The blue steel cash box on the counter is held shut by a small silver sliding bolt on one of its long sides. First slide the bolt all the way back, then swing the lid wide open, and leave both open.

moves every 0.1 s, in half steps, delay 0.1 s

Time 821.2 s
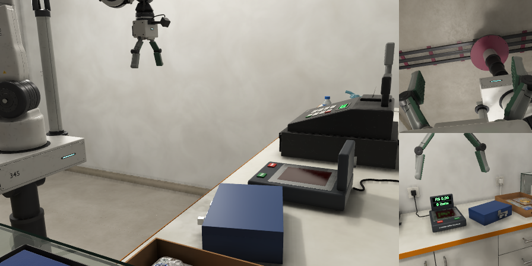C513 R455515575500600500454500411126e330428573

hold
R501508484501502497500
R502522459504506494489
R503540425505512488500
R505556394508516485483
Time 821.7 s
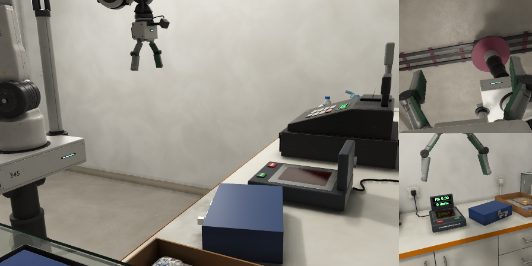C513 R455518571502600501452502412118e330428574

R507566376509520482500
R508570369508520480487
R509570366507522479500
R511570365509524478487
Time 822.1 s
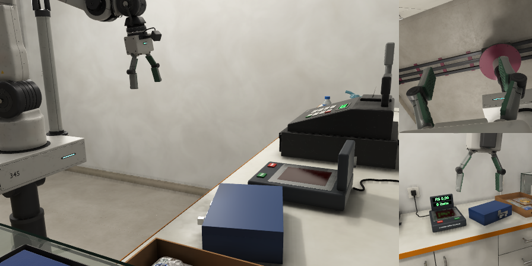C513 R456529549513599506443513419096e331427575

R513570364509524478500
R513572364510524475488
R514572366510526475500
R514572366510526475487
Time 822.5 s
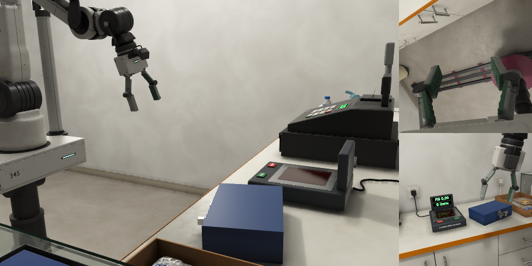C513 R459542526528595510435527429078e339427572

R518572366510528475500
R519572368511528472487
R519572368513530471500
R523572366513532471488
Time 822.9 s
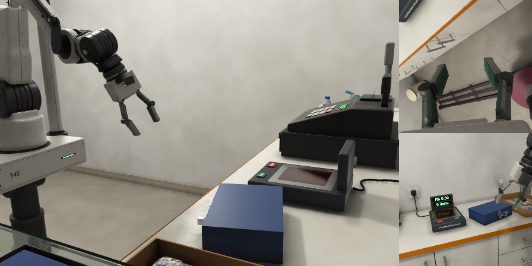C513 R462554502545589511430543443059e353429561

R525572367513534469500
R529574369515536468487
R531574370516538465500
R536574370517540462487
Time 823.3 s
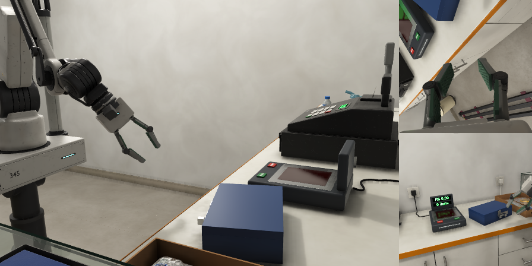C513 R466567479563577507430561463039e366436542

R542572374519544457500
R549572379522548454500
R555568395522550451500
R559562408522552451500
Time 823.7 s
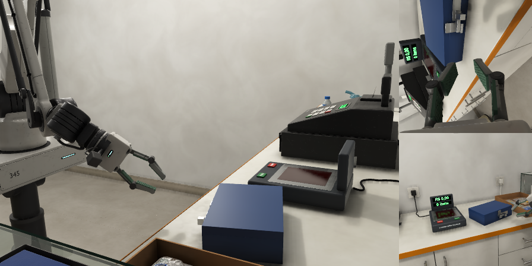C513 R474580457582558496442581489030e378450520

R558550433517542462500
R556540454510524479500
R541526475
R521512489
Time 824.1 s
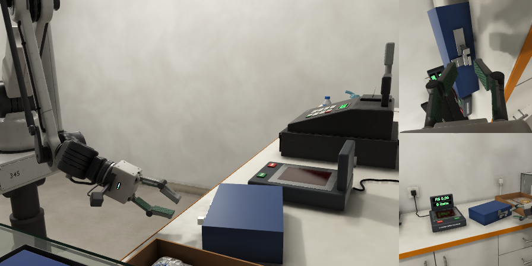C513 R484589445589541482460591508030e389466507

hold
R503500501500500500500
hold
hold
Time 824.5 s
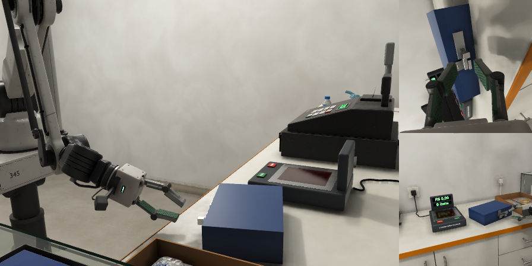C513 R486590445589541481460591508030e390469506

R511504499
R529510495
R547518490
R556522488
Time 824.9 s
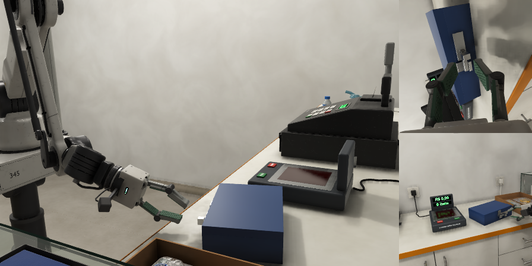C513 R489591444589541481460591508030e391470506

R553520489
R543516492
R526510494
hold
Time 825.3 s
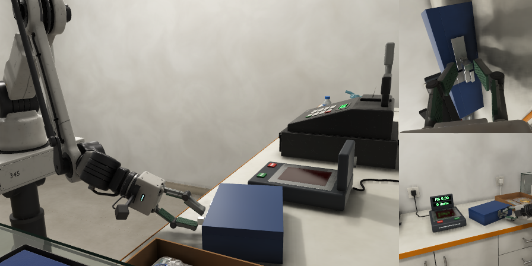C513 R497594442589541482460591508030e396475505

R502502499
R500500500500500500477
hold
R500500500
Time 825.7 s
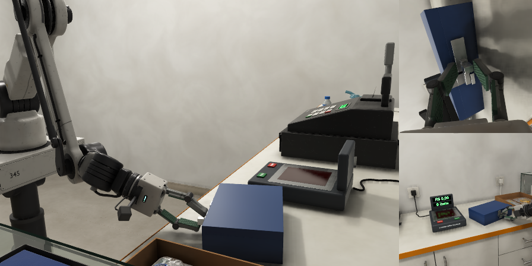C513 R498595442589541481460591508024e397476505

hold
hold
hold
hold
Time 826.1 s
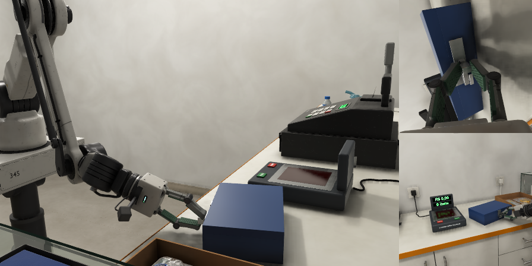C513 R498595442589541481460591508017e397476505

R500502500
R500506500
R498506492
R496504479
R494504470
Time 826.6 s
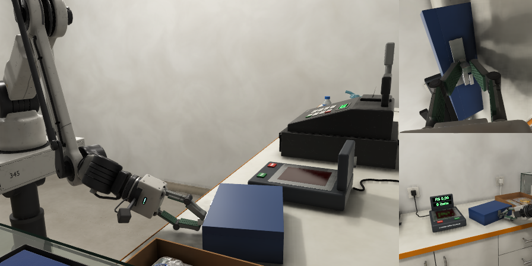C513 R498595442590540482461592508017e397477504

R493504463
R494504470
R495504476
R496502484
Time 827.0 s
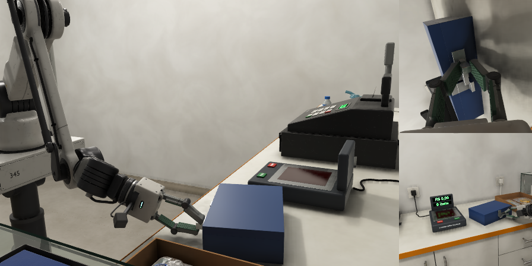C513 R497595437590539482461592508017e396478502

R498498492499502503515
R500496496
hold
hold
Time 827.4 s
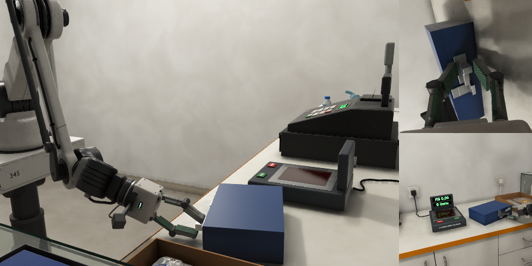C513 R497595435590540481461592508033e396478501

R500500500501500502506
R496496509
R488490521500500500524
R493480544
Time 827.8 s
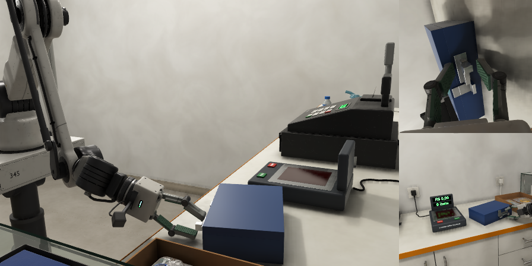C513 R496594436589541481460591508040e395477502

R504470563500500500522
R518472567
R525480559
R519492538
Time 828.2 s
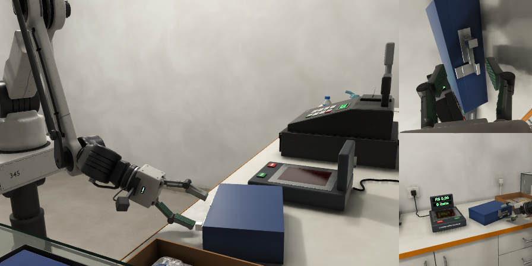C513 R497590446589541481460591508067e396472507

R512496519
hold
R501500502
hold
hold
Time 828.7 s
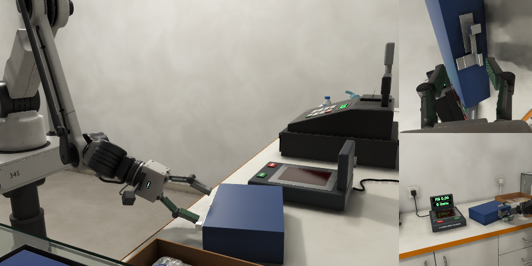C513 R499589449589541481460591508067e397470510

R507504496
R517508494
R525510492500498500500
R530510492
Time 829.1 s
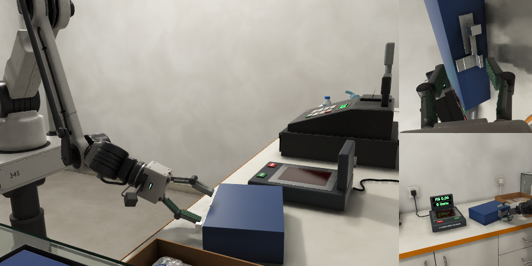C513 R501590449589541481460591508067e398471510

R526508494
R522508496500500500497
R513500498
R504492498
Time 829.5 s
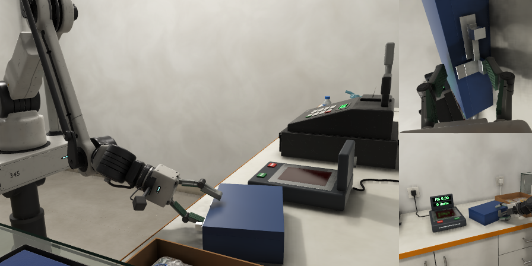C513 R505592448590541482460591508064e400474509

R500480500501500502500
R496468500502500508496
R500450500502500513500
R510432497504500518500
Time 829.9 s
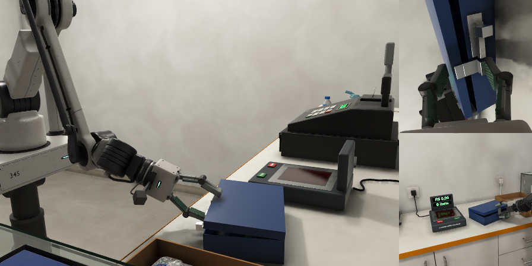C513 R505588448588543482457590509060e399471511

R525418496504500521500
R541410493505500524494
R557408489504500527500
R570410488505500529497
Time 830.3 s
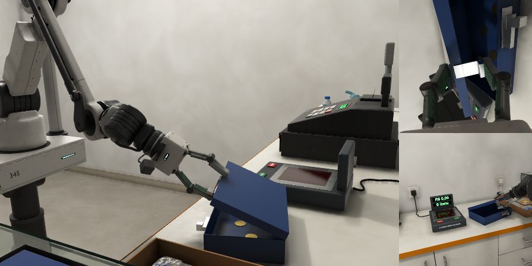C513 R510574447582556484445583511055e394461518

R581418484505502529500
R592428483505502529496
R598442480504500527500
R602456480504500527496
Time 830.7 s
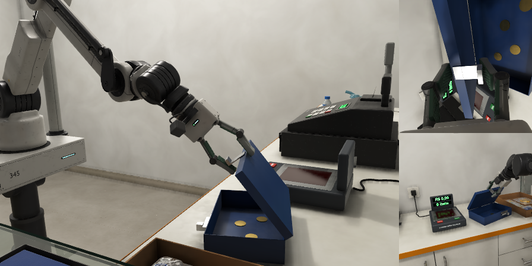C513 R524560444570570486431571514048e395458524

R603470478504500525500
R602480480504500525500
R594492482504500521500
R586502484504502516503
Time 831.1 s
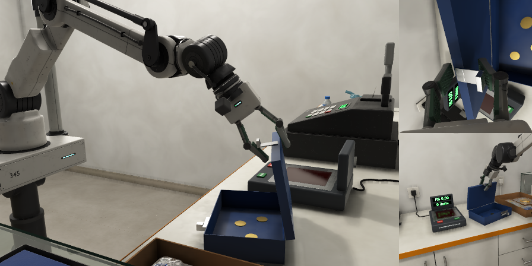C513 R542554440557581489420558516044e406469521

R573510486501502511500
R561516488502500508506
R547518492500500504500
R535516494500500504500
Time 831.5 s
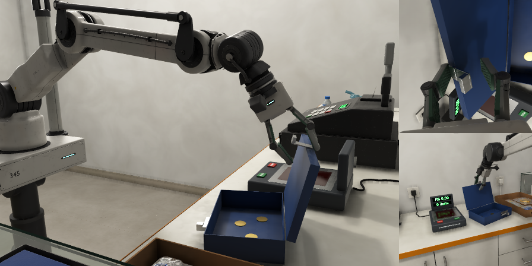C513 R555556438550586490416551517051e418488517

R524512495
R514508497501500502513
R504502498
R496492500500500500510
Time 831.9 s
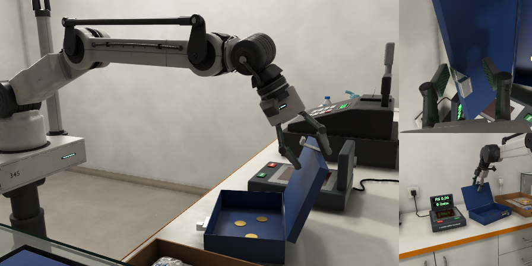C513 R559558437549587490415550517062e422499515

R486474503
R473454504500500500523
R457434508
R443420511500500500540
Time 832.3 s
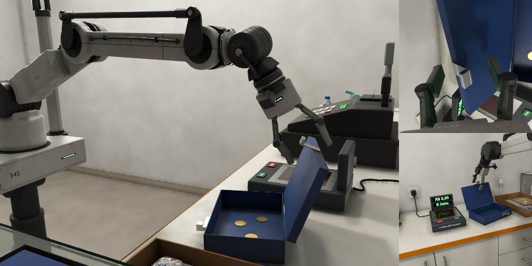C513 R556553438549587490415550517079e421494516

R429418515500500500540
R419422518500500500528
R421436517
R433454513
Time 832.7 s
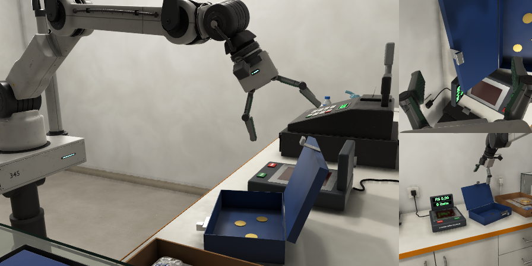C513 R544539440549587490415550517126e411476520

R455472509
R478486504
hold
hold
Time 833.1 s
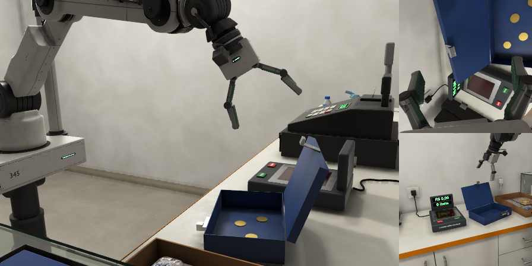C513 R536534442549587490415550517126e404465524

R500500500
hold
hold
hold
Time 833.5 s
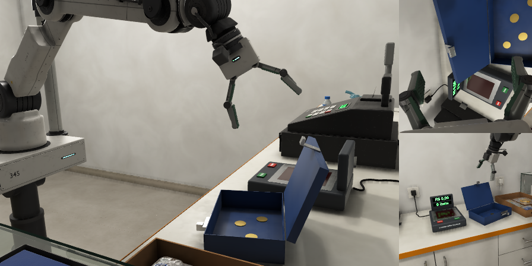C513 R536534442549587490415550517126e404465524

hold
hold
hold
hold
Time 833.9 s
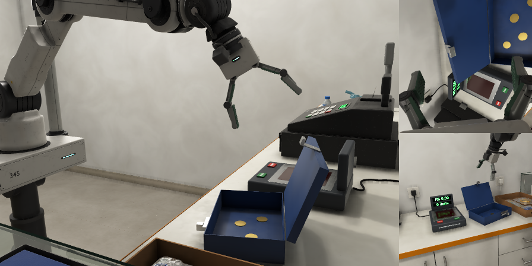C513 R536534442549587490415550517126e404465524

done
